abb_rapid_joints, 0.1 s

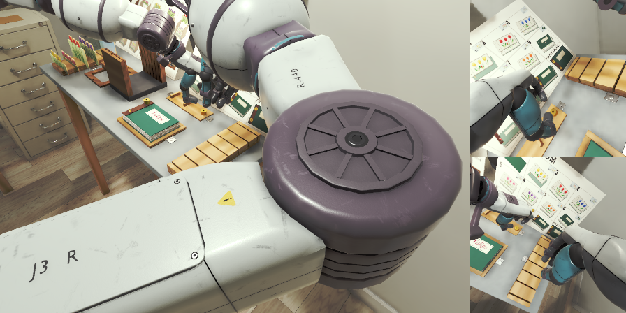R joints 140 27 -93 100 88 -84 66, 721 42 190, -34 -4 -94, 93 13 -34, 14, tips 21 40 153, 34 75 154, 10 75 155. L joints 140 55 -112 105 74 -45 36, 807 219 52, -1 -1 -100, -93 38 0, 17, tips 24 -32 133, 26 -85 136, 9 -55 92. Torso joints 297. Base. Camera 369 -446 578, 48 54 -69, 78 -62 6
T_ROB_R: MoveAbsJ [140.2,26.7,-92.7,99.5,88.2,-84.3,65.7], vmax, fine, tool0;
T_ROB_R: g_MoveTo 14.0;
T_ROB_R: Set_thumb [21.2,40.4,153.5];
T_ROB_R: Set_index [33.8,74.5,154.2];
T_ROB_R: Set_middle [9.6,75.1,154.5];
T_ROB_L: MoveAbsJ [139.5,54.7,-112.2,104.9,74.4,-45.4,36.4], vmax, fine, tool0;
T_ROB_L: g_MoveTo 17.4;
T_ROB_L: Set_thumb [24.0,-31.9,133.2];
T_ROB_L: Set_index [25.7,-84.6,135.6];
T_ROB_L: Set_middle [8.9,-54.6,92.4];
Set_torso [297.4];
Set_base [0.0,0.0,0.0];

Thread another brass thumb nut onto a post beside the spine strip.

T_ROB_R: g_MoveTo 13.8;
T_ROB_R: Set_thumb [21.2,40.5,153.5];
T_ROB_R: Set_index [33.8,74.1,154.1];
T_ROB_L: MoveAbsJ [138.7,54.4,-112.7,104.8,72.8,-44.2,37.5], vmax, fine, tool0;
T_ROB_L: Set_thumb [24.1,-32.4,133.2];
T_ROB_L: Set_index [24.9,-84.1,135.6];
T_ROB_L: Set_middle [8.9,-54.7,92.5];
Set_base [0.1,0.1,0.0];
